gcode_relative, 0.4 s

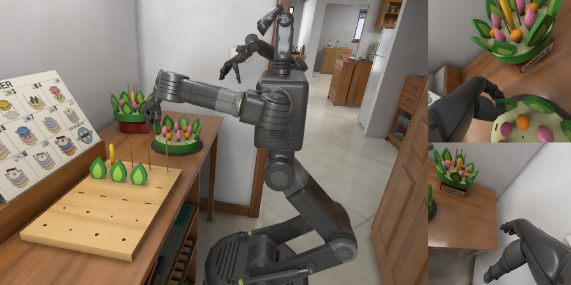R 283 -413 273, 0 0 -100, 93 -37 0, 96, tips 15 -12 123, 21 106 124, 4 106 125, -13 107 122, -28 104 102. L 559 -69 97, -24 -4 -97, -96 -13 25, 4, tips 14 -38 125, 23 -56 125, 6 -58 125, -10 -43 56, -22 -41 51. Base. Camera 25 1026 536, 20 -89 -40, -97 -24 5

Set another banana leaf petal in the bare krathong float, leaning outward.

T2 G91 G1 X0.0 Y0.0 Z0.0 A0.0 B0.0 C0.0 S10.1
T2 M100 (thumb) -1.1 12.8 3.3
T2 M100 (index) 1.1 -7.8 1.9
T2 M100 (middle) 0.5 -7.0 2.2
